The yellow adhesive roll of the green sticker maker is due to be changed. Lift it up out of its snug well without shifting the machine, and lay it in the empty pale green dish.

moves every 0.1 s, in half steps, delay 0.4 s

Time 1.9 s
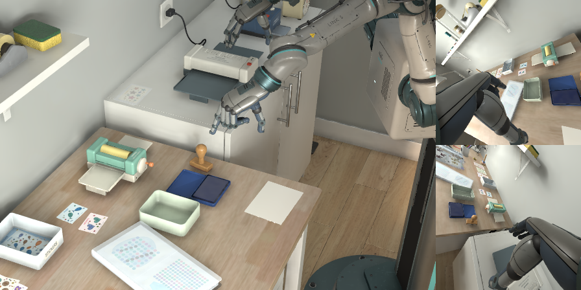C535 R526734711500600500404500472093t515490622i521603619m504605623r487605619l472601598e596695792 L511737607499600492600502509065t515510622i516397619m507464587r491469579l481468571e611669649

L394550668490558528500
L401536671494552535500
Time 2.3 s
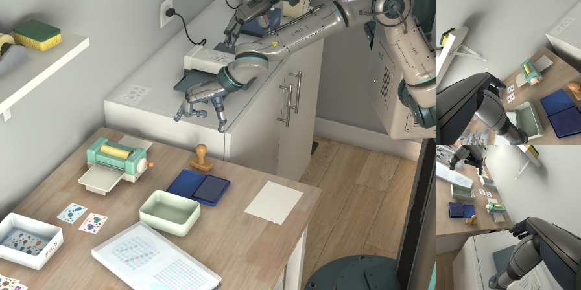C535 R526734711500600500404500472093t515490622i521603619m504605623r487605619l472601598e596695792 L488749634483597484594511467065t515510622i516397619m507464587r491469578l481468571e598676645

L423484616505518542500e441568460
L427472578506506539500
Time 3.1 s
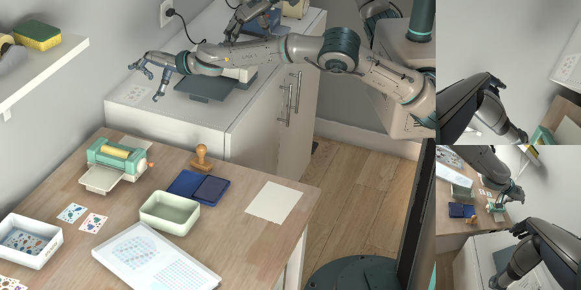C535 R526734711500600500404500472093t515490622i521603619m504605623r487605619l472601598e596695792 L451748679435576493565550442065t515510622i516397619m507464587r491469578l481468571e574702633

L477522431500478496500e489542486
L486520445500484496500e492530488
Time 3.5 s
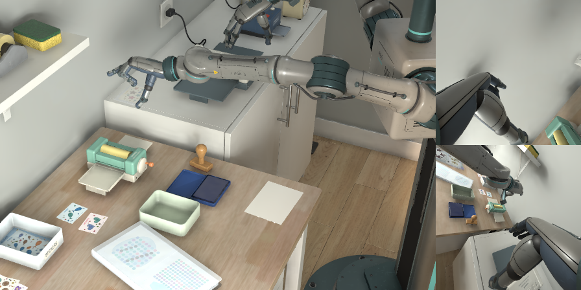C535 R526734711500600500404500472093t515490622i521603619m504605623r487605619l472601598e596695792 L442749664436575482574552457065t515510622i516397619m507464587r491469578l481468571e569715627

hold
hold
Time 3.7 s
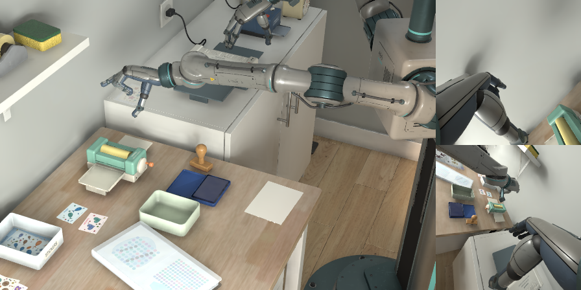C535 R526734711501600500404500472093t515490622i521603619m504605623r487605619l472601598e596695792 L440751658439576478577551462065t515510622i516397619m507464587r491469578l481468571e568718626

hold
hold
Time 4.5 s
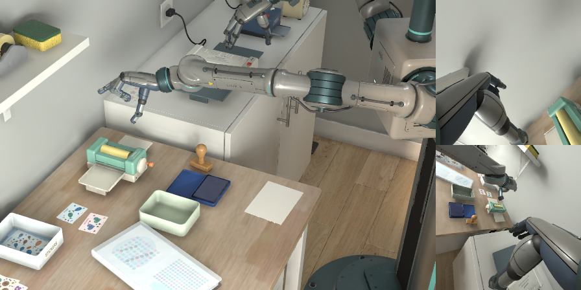C535 R526734711500600500404500472093t515490622i521603619m504605623r487605619l472601598e596695792 L440753656440577476579550463065t515510622i516397619m507464587r491469578l481468571e568720626

R500546500e500542500 L500546500e500544500
R500540500e500542500 L500540500e500542500
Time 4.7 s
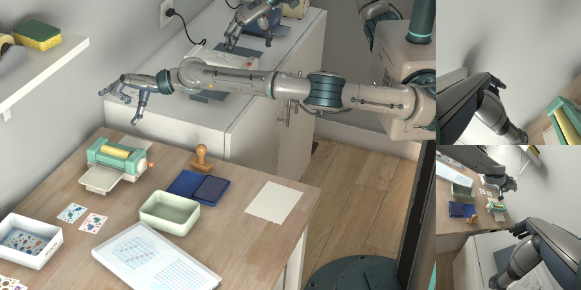C535 R526738711500600500404500472093t515490622i521603619m504605623r487605619l472601598e596700792 L440756656440577476579550463065t515510622i516397619m507464587r491469578l481468571e568724626

R500530500e502538499 L500530500e500538500
R500516500e502524499 L500516500e500524500
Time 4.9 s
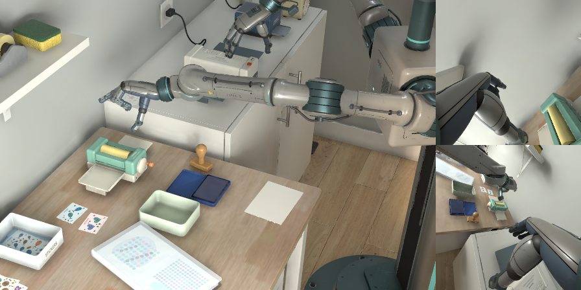C535 R526744711501600500404501472093t515490622i521603619m504605623r487605619l472601598e596705792 L440762656440577476579550463065t515510622i516397619m507464587r491469578l481468571e568729626

hold
hold
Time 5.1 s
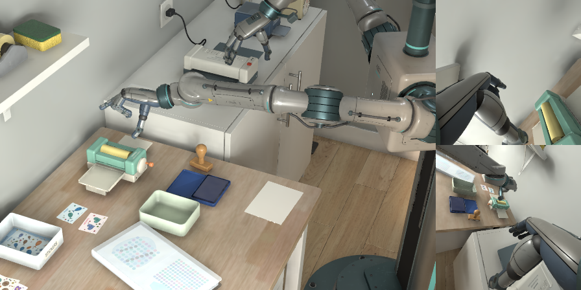C535 R526749711501600500404500472093t515490622i521603619m504605623r487605619l472601598e596709792 L440767656440577476579550463065t515510622i516397619m507464587r491469578l481468571e568734626

hold
hold
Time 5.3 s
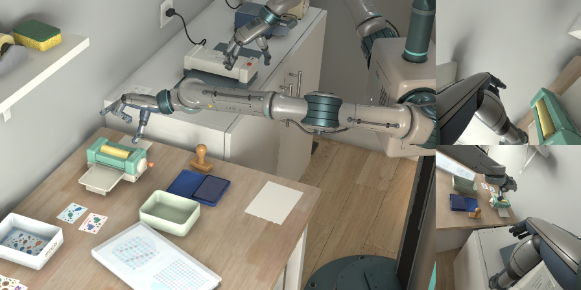C535 R526752711501600500404501472093t515490622i521603619m504605623r487605619l472601598e596712792 L440770656440577476579550463065t515510622i516397619m507464587r491469578l481468571e568737626

L498508501500498500500t500495500i499504501
L499516503499496498500
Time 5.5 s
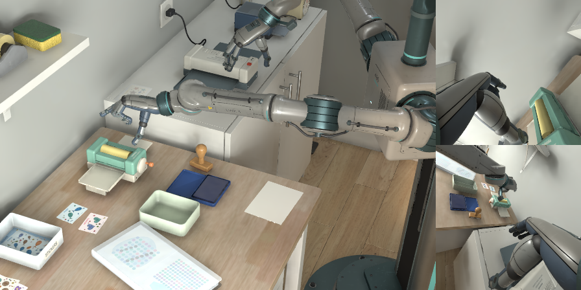C535 R526751711500600500404500472093t515490622i521603619m504605623r487605619l472601598e596712792 L440770656440577476579550463065t515510622i516397619m507464587r491469578l481468571e568737626

L498522504t500495500i500503501
L498526504499498498500t500495500
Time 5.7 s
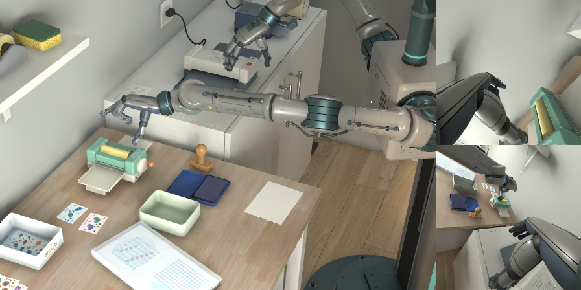C535 R526752711500600500404500472093t515490622i521603619m504605623r487605619l472601598e596712792 L440770656440577476579550463065t515510622i516397619m507464587r491469578l481468571e568737626

L497528502t500495500
L498526501i500503501
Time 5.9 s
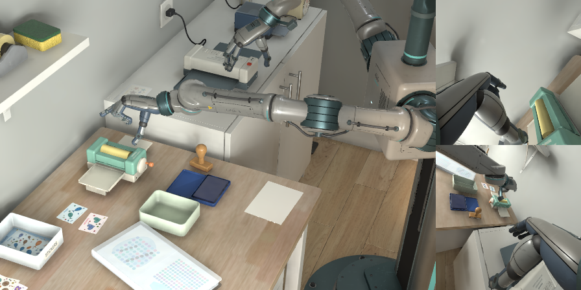C535 R526752711501600500404500472093t515490622i521603619m504605623r487605619l472601598e596712792 L440771656441577476579550464061t515507622i515399619m507464587r491469578l481468571e568737626

L500520500i500504501
L500516500i500504501
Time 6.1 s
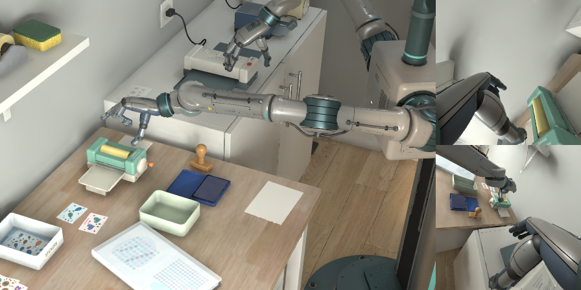C535 R526752711501600500404500472093t515490622i521603619m504605623r487605619l472601598e596712792 L440773656441577475580549465058t515504622i515400620m507464587r491469578l481468571e567739627

L500512500t500493500i500505501r500500499l501500499
L498508501t500499500i500501500l501500500
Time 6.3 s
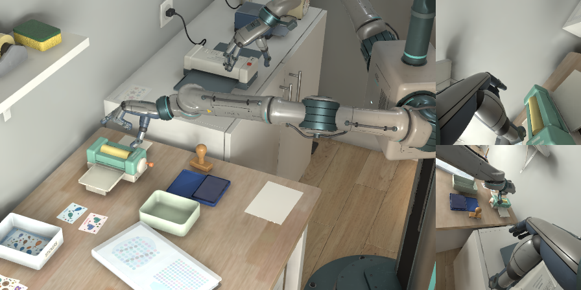C535 R526752711501600500404500472093t515490622i521603619m504605623r487605619l472601598e596712792 L439776656442577474580549465054t515501622i516401620m507464587r491469578l481468571e567740628

Lt500491500i500506501m500501499r500500498l501500499
Lt500503500i500499500m499500500r500499500l501500500
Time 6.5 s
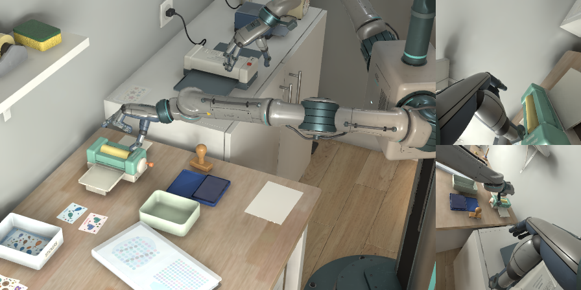C535 R526752711501600500404500472093t515490622i521603619m504605623r487605619l472601598e596712792 L439778656442577474580549465052t515500622i516404621m507464587r491469578l481468571e567741628

Lt500495500i500502500m500500499r500500499
Lt500505500i500497500m500500501r500500501l500500501
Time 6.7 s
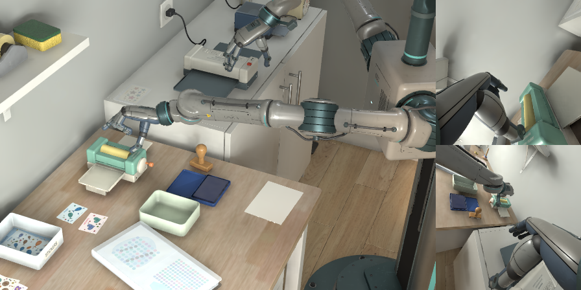C535 R526752711501600500404500472093t515490622i521603619m504605623r487605619l472601598e596712792 L439779656442577474580549465047t515497622i516406621m507464587r491469578l482468570e567741628

Lt500504500
L497496502501500502500m500500501
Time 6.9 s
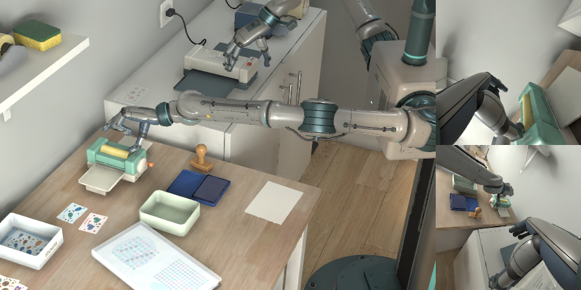C535 R526752711501600500404500472093t515490622i521603619m504605623r487605619l472601598e596712792 L439780656442577474580549465044t515495622i516408622m507464586r491469577l482468570e567742628

L493492504502500503500t500508500i500494499
L492490505502500503500t500511499i500491497
L492490505500500504500t500509500
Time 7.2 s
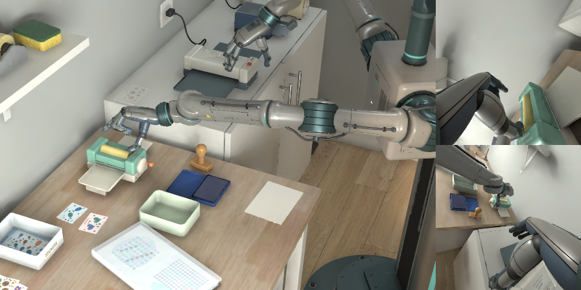C535 R526752711501600500404500472093t515490622i521603619m504605623r487605619l472601598e596712792 L439780656442577474580549465046t515496622i516407621m506464586r492469578l482468570e567742628

L493492504500500504500
L495496503
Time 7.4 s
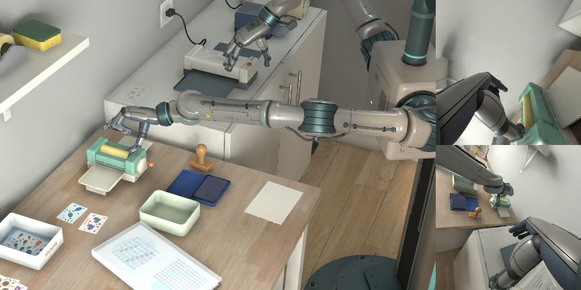C535 R526752711501600500404500472093t515490622i521603619m504605623r487605619l472601598e596712792 L439779657441577475579550465050t515499622i516405621m506464587r492469579l481468571e566742629

hold
L498500501
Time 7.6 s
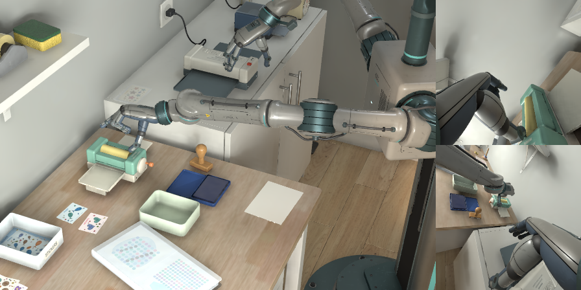C535 R526752711501600500404500472093t515490622i521603619m504605623r487605619l472601598e596712792 L438778657440576475579551465060t515507622i516399619m506464587r492469579l481468571e566742631

hold
L498502501
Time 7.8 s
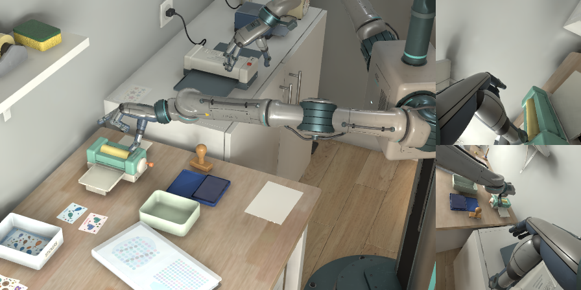C535 R526752711501600500404500472093t515490622i521603619m504605623r487605619l472601598e596712792 L437777658439575475578552465064t515510622i516397619m506464587r492469579l481468571e566743631

L498506501
L498508501
